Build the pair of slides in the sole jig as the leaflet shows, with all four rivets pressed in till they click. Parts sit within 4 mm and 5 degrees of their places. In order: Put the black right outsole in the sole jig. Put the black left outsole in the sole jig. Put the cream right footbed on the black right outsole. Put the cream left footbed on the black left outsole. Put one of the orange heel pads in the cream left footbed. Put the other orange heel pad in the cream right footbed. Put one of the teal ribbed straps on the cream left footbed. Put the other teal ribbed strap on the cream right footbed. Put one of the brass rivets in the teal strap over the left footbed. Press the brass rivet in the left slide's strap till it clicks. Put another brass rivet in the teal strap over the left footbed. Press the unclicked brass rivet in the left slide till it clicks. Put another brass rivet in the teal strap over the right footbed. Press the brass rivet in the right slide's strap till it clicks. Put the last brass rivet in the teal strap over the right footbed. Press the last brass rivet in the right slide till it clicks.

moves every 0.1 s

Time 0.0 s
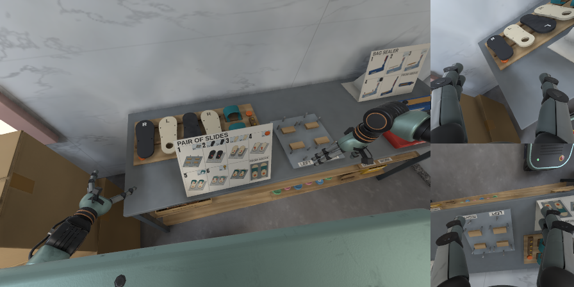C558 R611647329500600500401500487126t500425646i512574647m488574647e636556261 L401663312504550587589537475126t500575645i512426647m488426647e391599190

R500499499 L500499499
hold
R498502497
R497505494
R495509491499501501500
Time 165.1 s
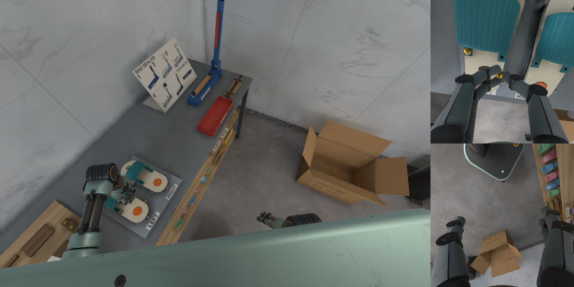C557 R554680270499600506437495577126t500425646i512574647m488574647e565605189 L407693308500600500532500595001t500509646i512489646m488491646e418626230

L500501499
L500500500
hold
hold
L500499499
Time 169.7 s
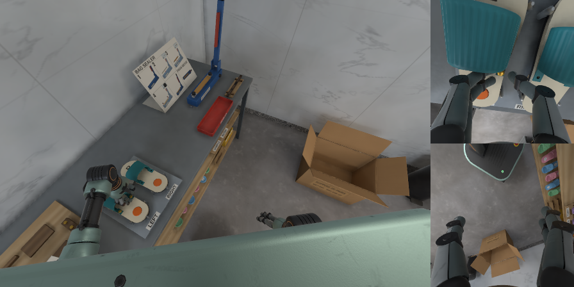C558 R554680269499600506437495577126t500425646i512574647m488574647e565605189 L402699310500600500532500595019t500518645i512483646m488482647e416626233

L496492488
L495499485
L496504489
L498506494
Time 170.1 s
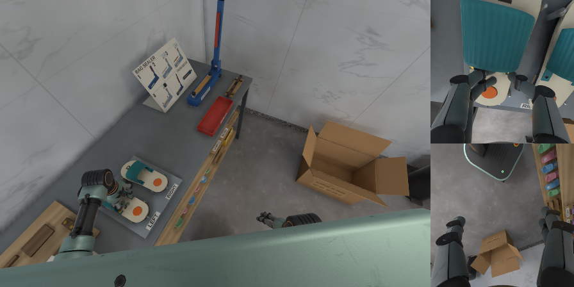C557 R554680270499600506437495577126t500425646i512574647m488574647e565605189 L401699306500600500532500595018t500518645i512483646m488483647e414625229

L499507497
L499509496
L499511495
L498513494
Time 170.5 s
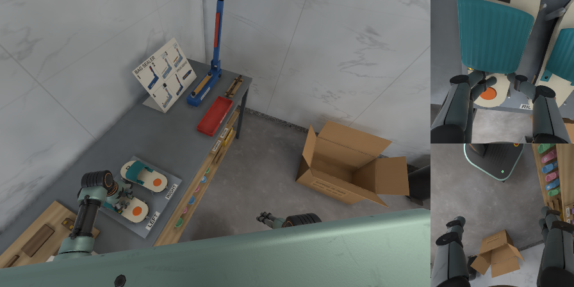C557 R554680270499600506437495577126t500425646i512574647m488574647e564605189 L400700306500600502532498595017t500517644i512483646m488483647e413625229

L498515493t500502502
L498516492497499500500
Lt500503503
hold
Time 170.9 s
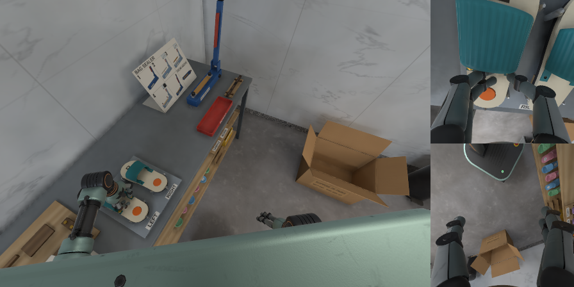C557 R554680270499600506437494577126t500425646i512574647m488574647e564605190 L399700307500600504532496595016t500516643i512483646m488483647e412625229

Lt500504504
Lt500505504
hold
Lt500506504
Lt500506504
Lt500506505
L498511493t500507505
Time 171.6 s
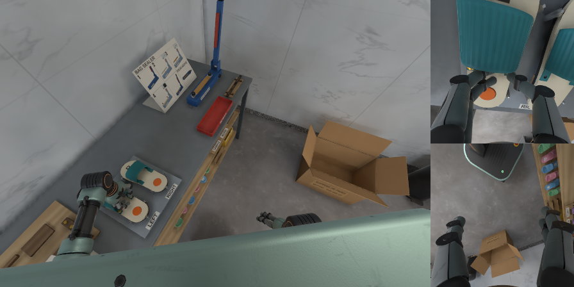C557 R554680270499600506437494577126t500425646i512574647m488574647e564605190 L399700307500600504532496595016t500516645i512483646m488483647e412625229

L499503496
L499493496
L499480494
L492469487t500499499
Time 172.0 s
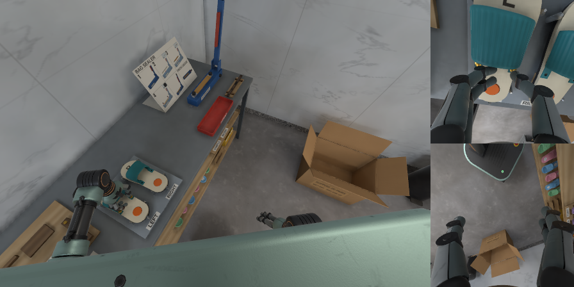C558 R554679269499600506437495577126t500425646i512574647m488574647e566605188 L400694303500600501532499595022t500523649i512483646m488483647e412624226

L481466477t500496497
L469471472t500496497
L460480471
L454490473499501499500t500499499
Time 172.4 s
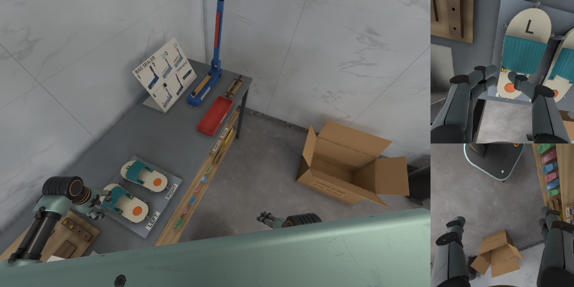C557 R554679270499600506437495577126t500425646i512574647m488574647e565605189 L388684294500600500532500595018t500518646i512483646m488483647e393612216

L452497476
L450502479
L451507481
L453512483
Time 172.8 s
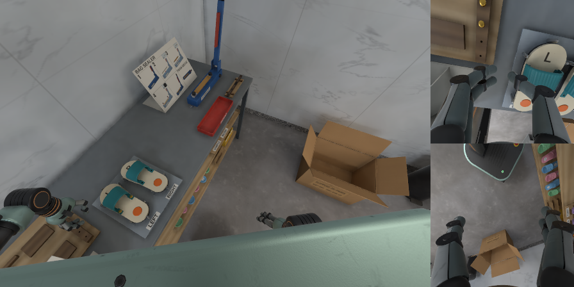C557 R554679270499600506437495577126t500425646i512574647m488574647e566605189 L365686284501600499533500595018t500518646i512483646m488483647e378597212

L453518485
L454523489
L461527493
L471525496
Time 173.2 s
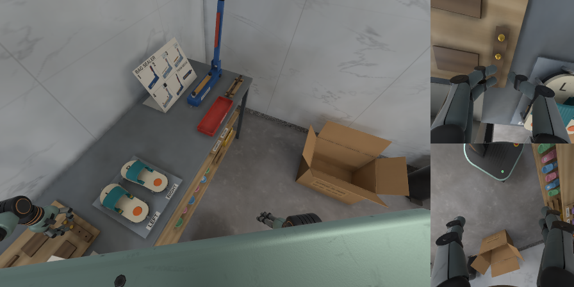C557 R554679270499600506437495577126t500425646i512574647m488574647e566605189 L347696279501600499532500595018t500518646i512483646m488483647e378599217

L484520498
L494513500
L499509500
L501506500
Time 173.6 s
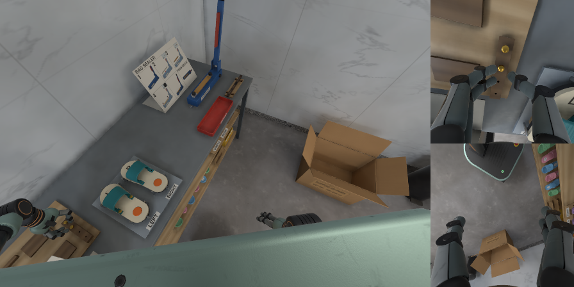C557 R554679270499600506437495577126t500425646i512574647m488574647e565605189 L343702279501600499533500595018t500518646i512483646m488483647e381604222

hold
hold
hold
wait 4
L501507499501501501500
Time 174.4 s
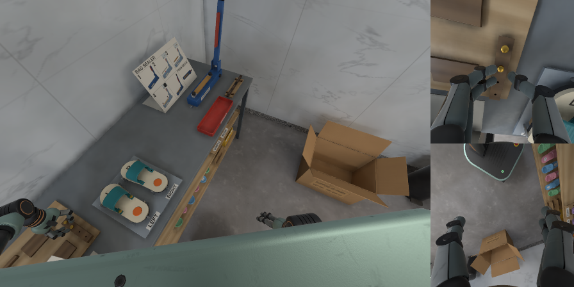C557 R554679270499600506437495577126t500425646i512574647m488574647e565605189 L343702279501600499533500595018t500518646i512483646m488483647e382604222

L501515499
L502516500
L501510501
L501504500
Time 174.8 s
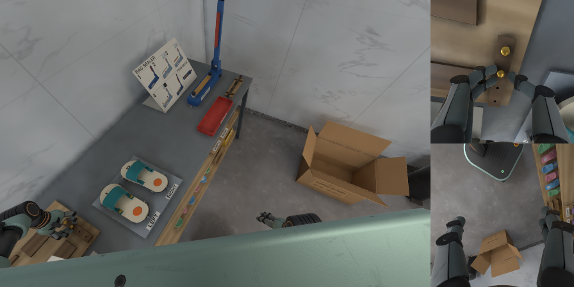C557 R554679270499600506437495577126t500425646i512574647m488574647e565605189 L344708279500600500533500594018t500518646i512483646m488483647e385607226

L501501500
hold
Lt500496500i500504500m500504500
Lt500495500m500505500
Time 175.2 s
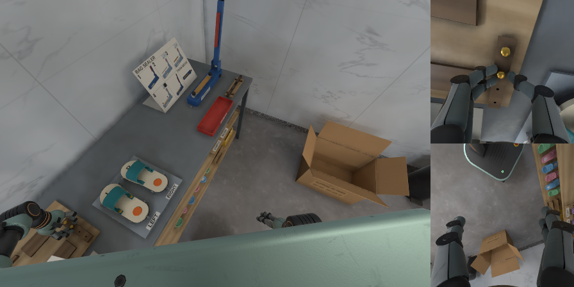C557 R554680270499600506437495577126t500425646i512574647m488574647e565605189 L343708279500600500533500594014t500516646i512485646m488485646e385608226

Lt500495500i500504500
Lt500495500i500505500m500505500
Lt500495500m500505500
Lt500495500i500505500
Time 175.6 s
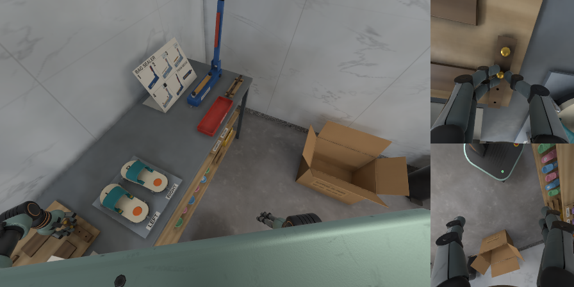C557 R554680270499600506437495577126t500425646i512574647m488574647e565605189 L343708279500600500533500594006t500512646i512488647m488489647e385608226

Lt500500499i500499500m500505500
Lm500505500
Lt500496498i500502499m500501499
Lt500492498i500505499m500501499
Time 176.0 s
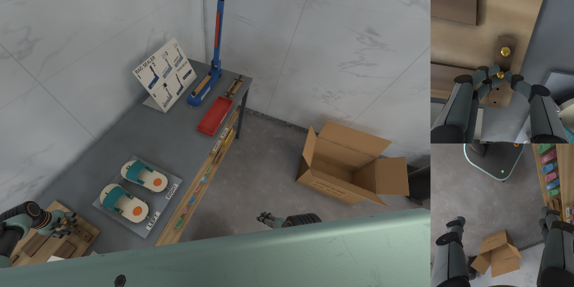C557 R554680270499600506437495577126t500425646i512574647m488574647e565605189 L343708279500600500533500594004t500511645i512488647m488492647e385608226

Lt500489497i500508498m500504498
Lt500490496i500509497m500507497
hold
hold
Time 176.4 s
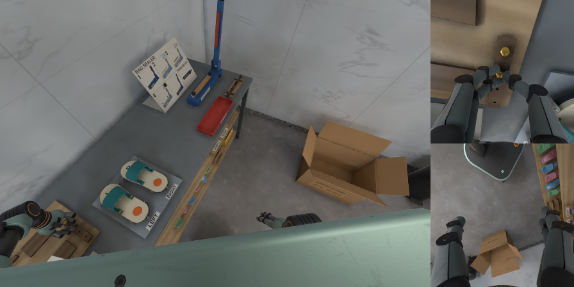C557 R554680270499600506437495577126t500425646i512574647m488574647e565605189 L343708279500600500533500594000t500508645i512488647m488494646e385608226

L501492499t500492497m500503499
L501484500
L503477502
L508474504
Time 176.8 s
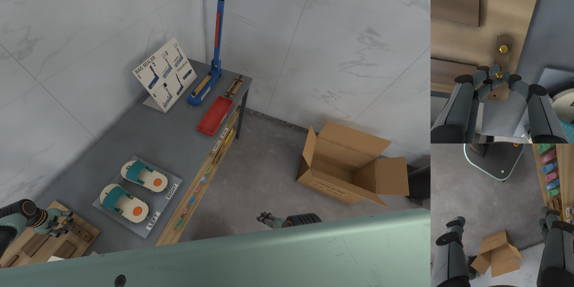C557 R554679270499600506437495577126t500425646i512574647m488574647e566605189 L345702280500600500533500594000t500508645i512488647m488495646e383605222

L518469510i500510496
L527466516
L535466521
L539471524
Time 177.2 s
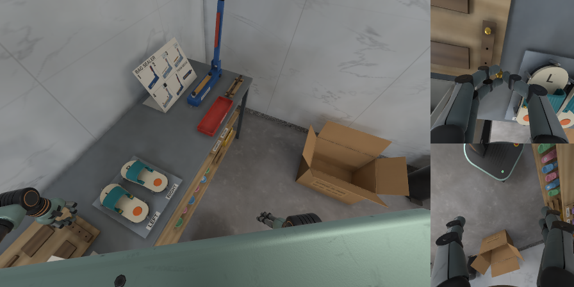C557 R554679270499600506437495577126t500425646i512574647m488574647e565605189 L356688287499600500533500594000t500508645i512488647m488495646e379599217

L542478527
L543483528
L545487529
L546490529
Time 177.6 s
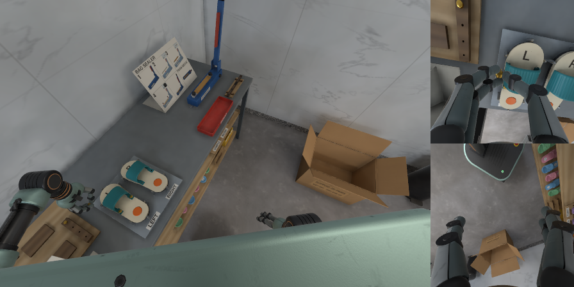C557 R554679270499600506437495577126t500425646i512574647m488574647e565605189 L374682299500600500533500594000t500508645i512488647m488495646e385606221

L545493528500499500500
L546496529
L546500529
L547503529
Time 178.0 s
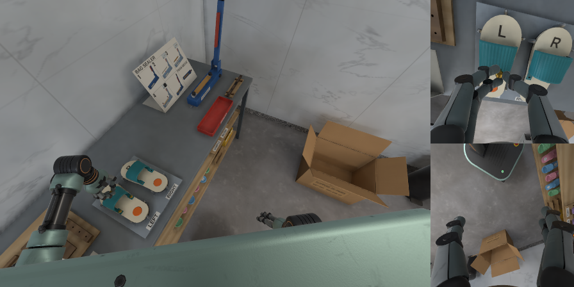C557 R554679270499600506437495577126t500425646i512574647m488574647e565605189 L391681310500600500532500595000t500508645i512488647m488495646e401619231

L545507528t500492496m500501499
L543511527
L539516524
L534519521
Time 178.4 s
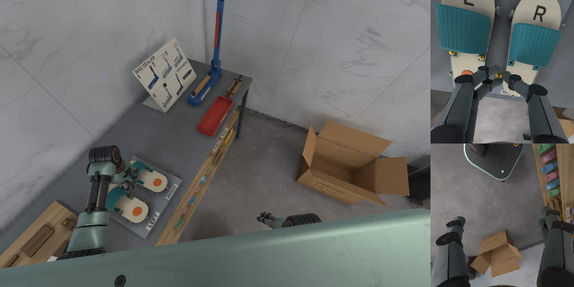C558 R554680269499600506437495577126t500425646i512574647m488574647e565605189 L410687322500600500532500595000t500508645i512488647m488494645e420626242

L523517513
L512513507
L504510502
L501508500
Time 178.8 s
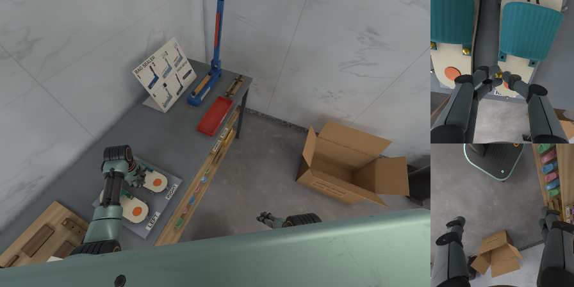C558 R554680269499600506437495577126t500425646i512574647m488574647e565605189 L415693325500600500533500595000t500508645i512488647m488494645e427627247

L500505499
hold
Li500511495m500502500
hold
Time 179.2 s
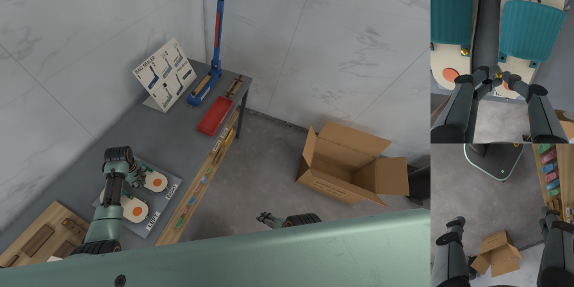C558 R554680269499600506437495577126t500425646i512574647m488574647e565605189 L415694325500600500533500595000t500508645i512488647m488494646e427627247

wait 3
L500499499
hold
L500499499
hold
L499500500
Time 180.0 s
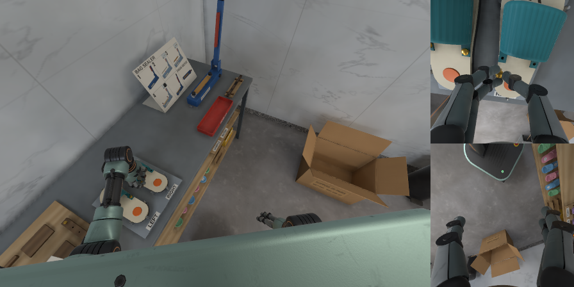C558 R554680269499600506437495577126t500425646i512574647m488574647e565605189 L415693325499600500532500595000t500508645i512488647m488494646e427627247

L494502502500499499500
L489504505
L489505505
L493505503500500500500
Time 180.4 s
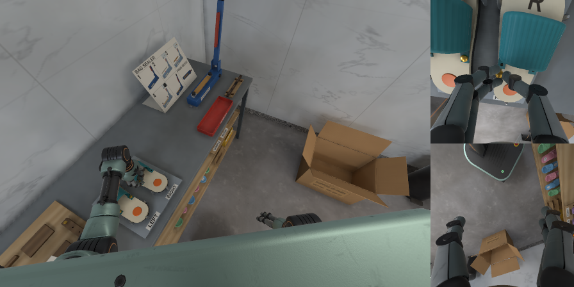C558 R554680269499600506437495577126t500425646i512574647m488574647e565605189 L411695327500600500532500595000t500508645i512488647m488494646e425626249

L497505501
L500505500
L501506499
L501507499
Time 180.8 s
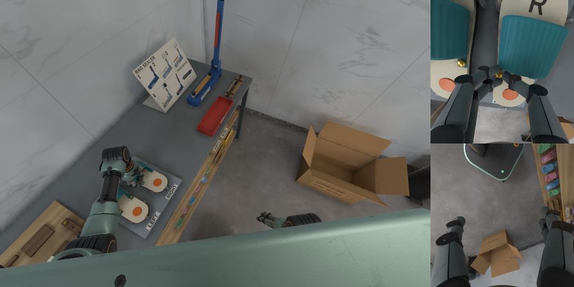C558 R554680269499600506437495577126t500425646i512574647m488574647e565605189 L410698327500600500532500595000t500508645i512488647m488494646e424625250

L500508500
L500508501
L501505500
hold
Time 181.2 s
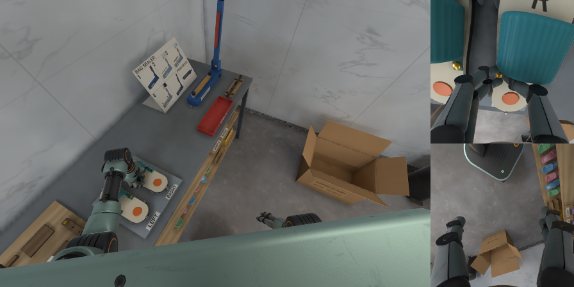C558 R554680269499600506437495577126t500425646i512574647m488574647e565605189 L411701327501600500532500595000t500508645i512488646m488494646e425625251

L500500499
hold
hold
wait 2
Lt500496498i500505498m500501500
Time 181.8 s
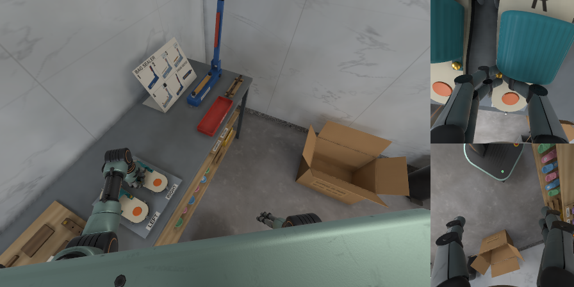C558 R554680269499600506437495577126t500425646i512574647m488574647e565605189 L411701327500600500532500595000t500508645i512489646m488494646e425625251

Lt500499500i500501500m500500501
Lt500501500i500499500m500498500
Lt500502500i500497500m500497500
Lt500504500i500496500m500495500
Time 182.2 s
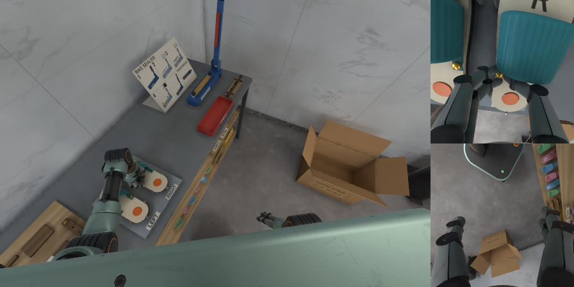C558 R554680269499600506437495577126t500425646i512574647m488574647e565605189 L410701327500600500532500595003t500510646i512487646m488494646e425625251

Lt500508500i500493500m500490500
Li500492500m500488501
Li500494500m500489501
Li500500501m500491501
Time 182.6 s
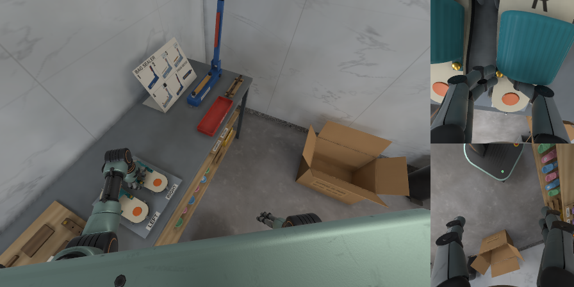C558 R554680269499600506437495577126t500425646i512574647m488574647e565605189 L411701327500600500532500595019t500517646i512479646m488484646e425625251

Li500503500m500494501
L500496499i500504500m500501500
L500489498m500504500
L498488494
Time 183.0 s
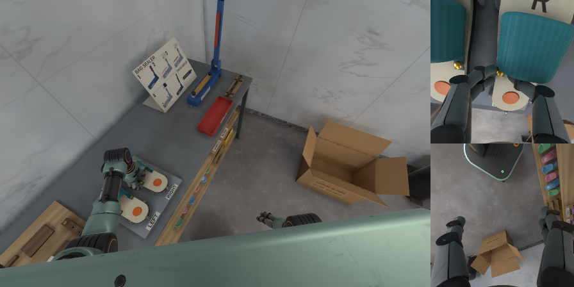C558 R554680269499600506437495577126t500425646i512574647m488574647e565605189 L411701327500600500532500595020t500518646i512482647m488480647e425625250

L496493488
L496499486
L497504489
L498507494
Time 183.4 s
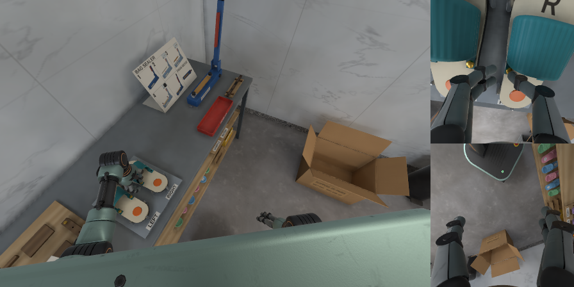C557 R554680270499600506437495577126t500425646i512574647m488574647e565605189 L409699323500600500532500595018t500518646i512483647m488483647e423626246

L499507497
L499509496
L499511495
L499513494
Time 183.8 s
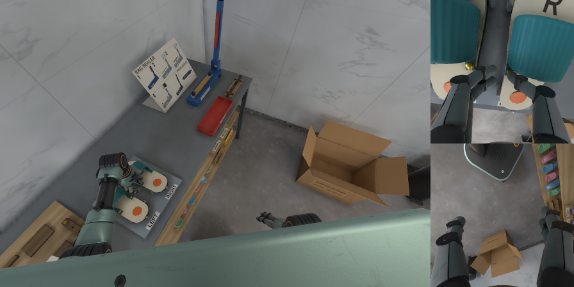C557 R554680270499600506437495577126t500425646i512574647m488574647e564605189 L408700323500600502532498595018t500518645i512483647m488483647e422626246

L498515494
L498516493
Lt500501502
hold
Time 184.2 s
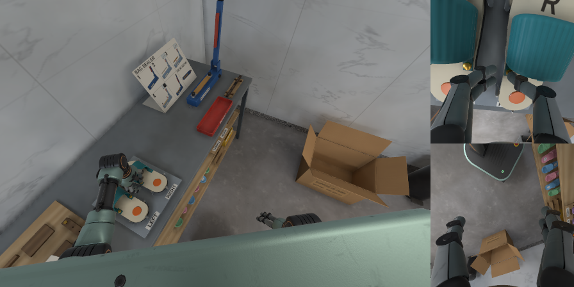C557 R554680270499600506437494577126t500425646i512574647m488574647e564605190 L408700324501600504532496595017t500517644i512483647m488483647e421626246

Lt500502503
hold
hold
L498506494t500503503
L497497495t500503504
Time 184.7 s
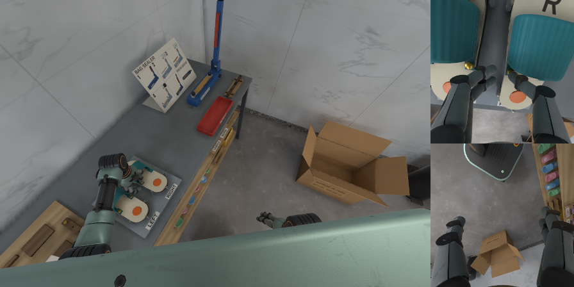C557 R554680270499600506437494577126t500425646i512574647m488574647e564605189 L408699323501600503532497595020t500520646i512483647m488483647e422626245

L493485495
L486474493t500499501
L474469486t500498498
L463471478499500500500
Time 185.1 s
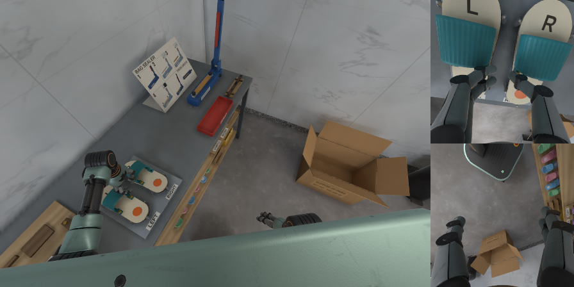C558 R554679269499600506437495577126t500425646i512574647m488574647e565605189 L401690318500600500532500595019t500519647i512483647m488483647e416625241

L454476474
L450483473t500499499
L449490473
L451494474
